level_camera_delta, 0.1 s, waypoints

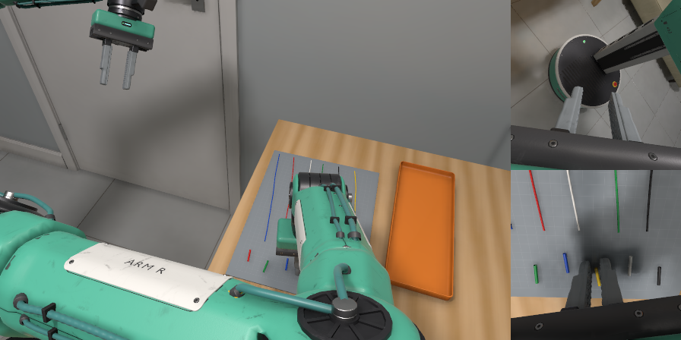R 99 691 403, 0 100 0, 100 0 -9, 11. L -267 480 691, -15 72 -68, -85 -44 -28, 32. Camera 1506, 1 73 69, 100 -1 0

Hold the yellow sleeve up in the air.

R500499500500500500497 L499501501
